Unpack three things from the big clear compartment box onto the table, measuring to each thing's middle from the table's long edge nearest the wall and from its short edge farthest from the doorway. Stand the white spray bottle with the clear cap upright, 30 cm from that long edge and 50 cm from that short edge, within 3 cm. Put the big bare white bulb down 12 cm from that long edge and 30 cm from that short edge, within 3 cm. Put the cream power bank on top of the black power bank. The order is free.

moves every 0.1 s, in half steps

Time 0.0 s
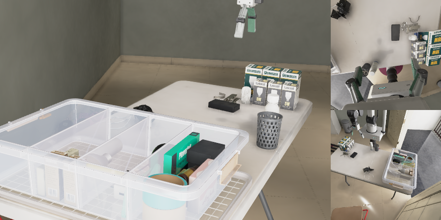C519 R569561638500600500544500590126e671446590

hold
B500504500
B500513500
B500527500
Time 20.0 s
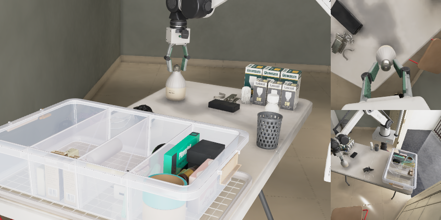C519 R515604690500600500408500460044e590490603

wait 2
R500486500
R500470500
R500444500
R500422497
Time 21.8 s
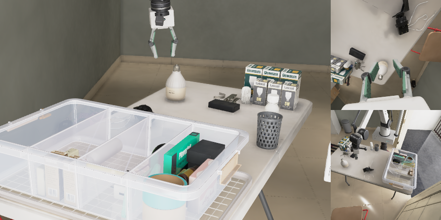C519 R502580642510597520401512491044e592467570

R464504375516522500500
R464506375516522500500
R464504375517522504500
R462506377517522504500
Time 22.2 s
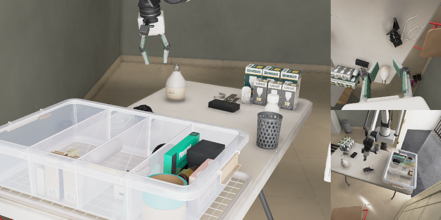C519 R495581619513595528401512506044e590465559

R465504377517522507500
R465504377518520508500
R465504377519520510500
R464504375519520513500
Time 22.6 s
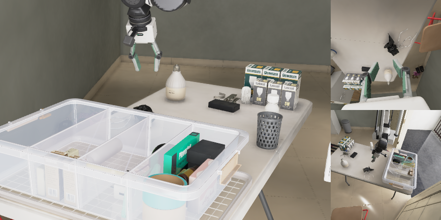C519 R489582597513592537402505520044e587465549

R462504377520520514500
R462504377520520514500
R462504377520520514500
R462506377520518514500
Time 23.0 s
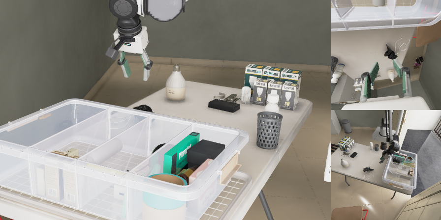C519 R482583575510587548406493532044e583467539

R462506377519518516500
R462508377519518516500
R459514379516516513500
R458520381513512509500
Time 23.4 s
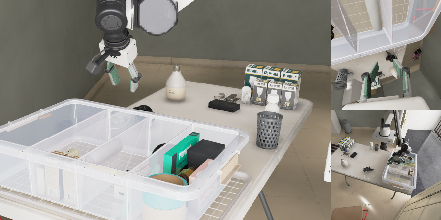C519 R475584553508582557411480541044e577471528

R455526390508508506500
R457528402505504503500
R466526427
R477518449
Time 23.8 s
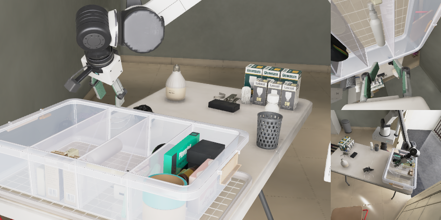C519 R468589535508579560413476543044e570479519

R488510474
hold
hold
hold
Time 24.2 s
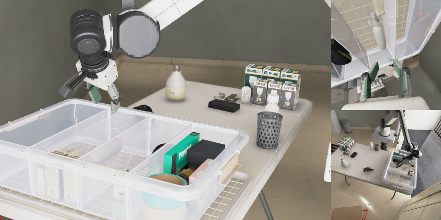C519 R466590532508579560413476543044e568481518

R500512500498500501516
R500528500
R497556500
R497578500
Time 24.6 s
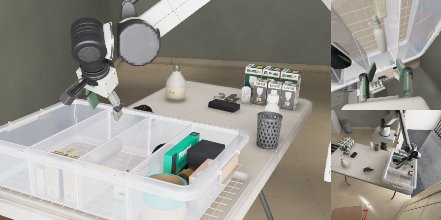C519 R466596532507580560413476543060e567483517

R497594500
R498598501
R498596501
R498590501
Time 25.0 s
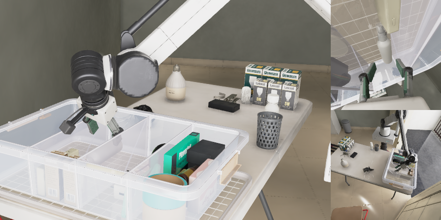C519 R466614532507580560413476543060e560492516

R497570500
R499552498
R500536500
R502530499
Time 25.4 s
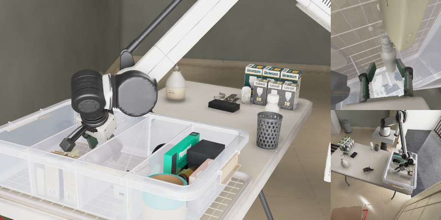C519 R465623532507580560413476543060e555498515

R502526499498498494500
R503522497495496488500
R504514499491494481500
R507512499489492475500
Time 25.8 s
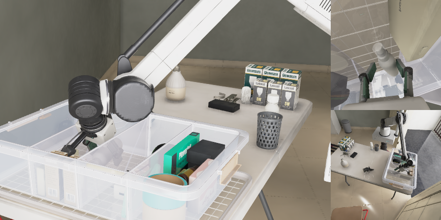C519 R466626532512581558410484541060e553501515

R506510498489492478500
R505506496491494484500
R503502497495496491500
hold
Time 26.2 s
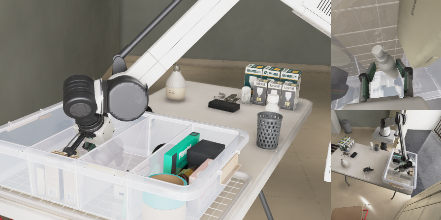C519 R467627531518582554408494538060e552503516

hold
hold
R500500500500500500460
R500500500500500500460
R500500500500500500460
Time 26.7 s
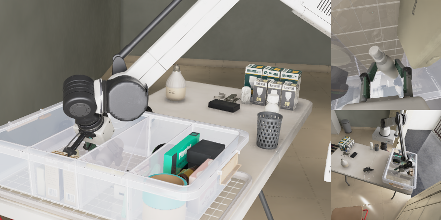C519 R467627531518582554408495538048e552503516

R500500500500500500460
R500500500500500500490
R500500500500500500490
R500500500500500500490
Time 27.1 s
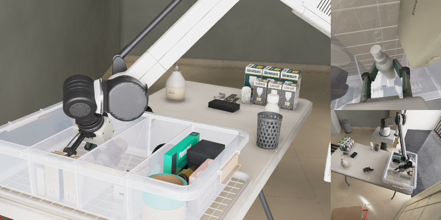C519 R467627531518582554408495538043e552503516

hold
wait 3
R500488500
R499472498
R499448496
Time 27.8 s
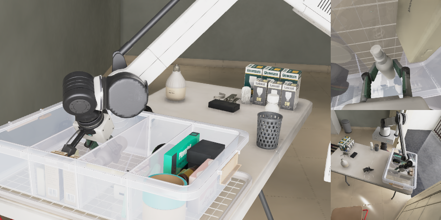C519 R467624531518582554408495538042e553502517

R499430496
R499406496
R500388497
R500376497
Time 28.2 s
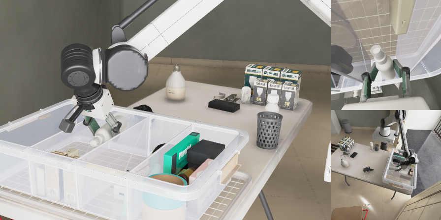C519 R467607530518582554408495538042e558493517

R504374502500500500500
R516382518491504502500
R531400542480508501500
R548436564469512503500
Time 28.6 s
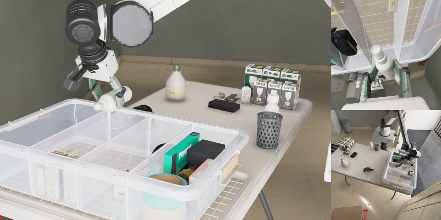C519 R470587535518586547409497541042e568481521

R557470578461514504500
R562494584459514504500
R565504587457514503500
R565506587457514503500
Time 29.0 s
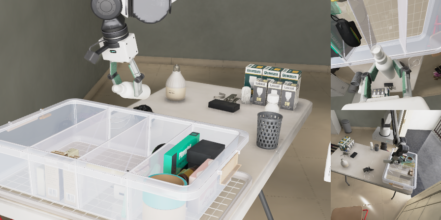C519 R481586550519596522413507548042e579470534

R565506587456514504500
R565506587457516505500
R566506588458516510500
R564506590459516511500
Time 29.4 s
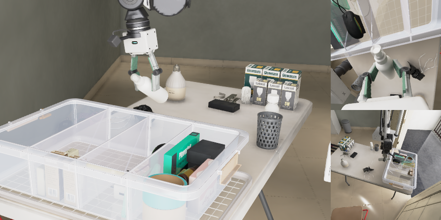C519 R492588565516599494417516553042e587465546

R566506591461514516500
R564506593462514517500
R566504591463516521500
R566504591466516524500
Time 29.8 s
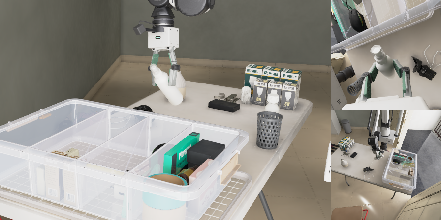C519 R504589582502595469420520557042e595462557

R564504593467516526500
R563504591468516527500
R559504589472516529500
R559504586474516531500
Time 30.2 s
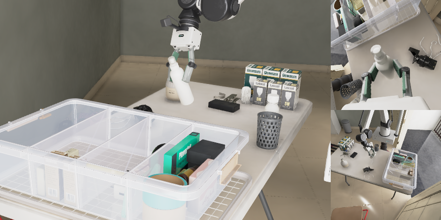C519 R515590598482586453423517561042e602461568

R558504585475516532500
R559504586475518532500
R559506586475518532500
R558514585476516534500
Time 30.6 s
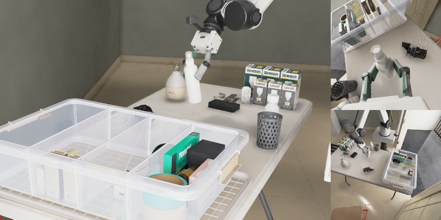C519 R526590613460572443427512567042e608464580

R554526580478516532500
R543550566480512525500
R532570546486510517500
R517570525492504509500
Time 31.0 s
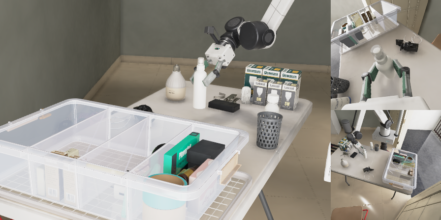C519 R533600624445558440431508571042e608473596

R508552512
R503528503500500500500
hold
hold
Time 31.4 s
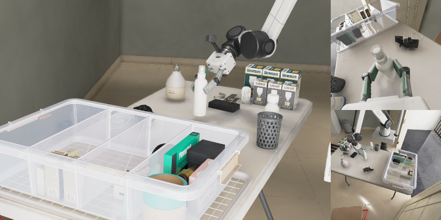C519 R533605625444557439431508572042e606478601

hold
R500510500
R500522500501500502500
R497530500
R497530500
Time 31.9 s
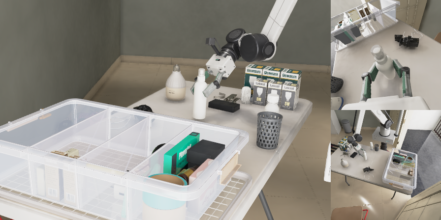C519 R533608625444557440431508572042e605480603

R498526501
R500522500
hold
hold
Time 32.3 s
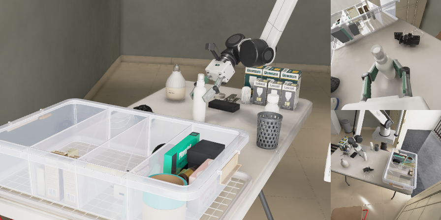C519 R533612625444557440431507572042e604483605

R500504500500500500500
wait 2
R500504500500500500540
R500504500500500500540
R500504500500500500540
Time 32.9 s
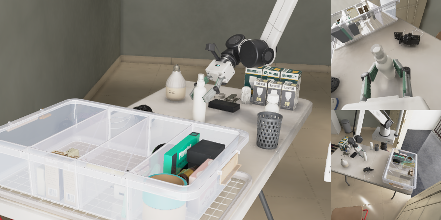C519 R533612625444557440431507572051e604483605

R500500500500500500540
R500500500500500500540
R500500500500500500540
R500500500500500500534
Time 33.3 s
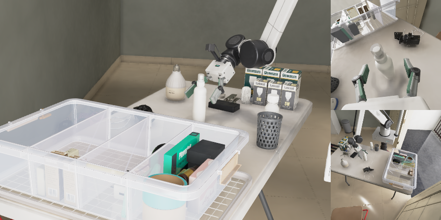C519 R533612625444556440431507572106e604483605

hold
hold
hold
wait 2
R501486502
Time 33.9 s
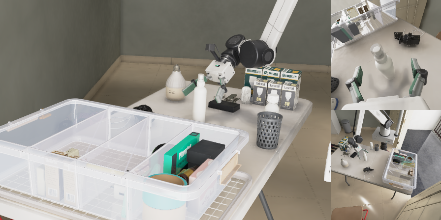C519 R533612625444556440431507572126e604483605

R504470505
R507440508
R508416509
R508392509
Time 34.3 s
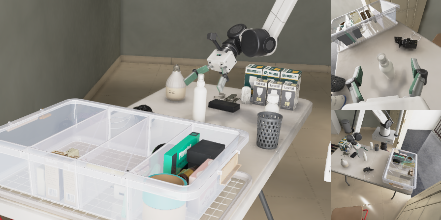C519 R534601626444557440431507572126e607477601

R504380502
R490380485499504493500
R473394463500508484500
R451430434501512473500
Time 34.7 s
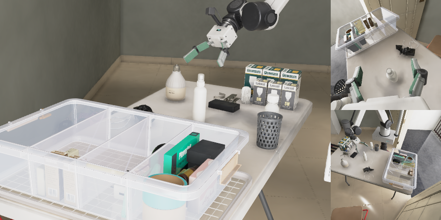C519 R532581623446561441433512573126e615464587

R437466415500516466500
R426492403500518460500
R424502399500518460500
R425506398502518459500
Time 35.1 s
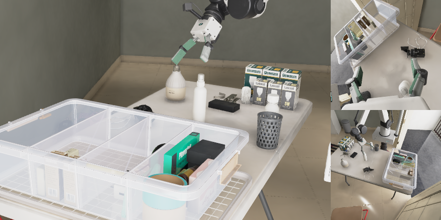C519 R519579606457573447446526580126e613458572

R425508398502518459500
R425508398502520459500
R424506397501520462500
R422506395503522463500
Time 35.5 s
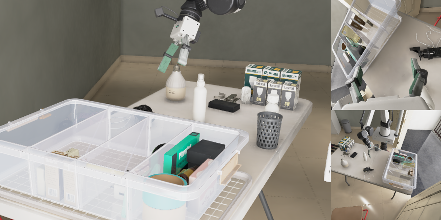C519 R505580587471582452464537586126e608457563

R422506395504522465500
R421508396507522468500
R421506396508524469500
R421506396509524474500
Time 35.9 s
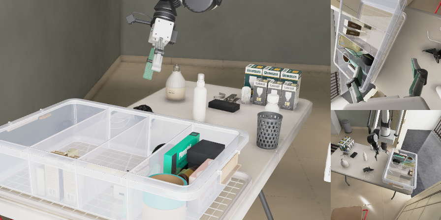C519 R491582569482589459485539591126e600459556

R420506395510526475500
R421506396513526478500
R421506396516526481500
R422506395515526484500
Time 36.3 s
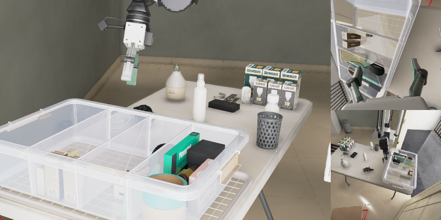C519 R477583550489594469505532595126e591463548

R421506396517526486500
R421506396519528489500
R420506395521528490500
R420506395521528490500
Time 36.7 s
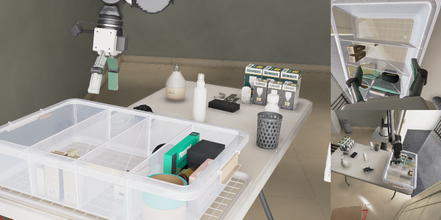C519 R463584531493598482523519595126e582468539

R421508396522528489500
R421510399522528489500
R424514399521526490500
R435536413518520493500
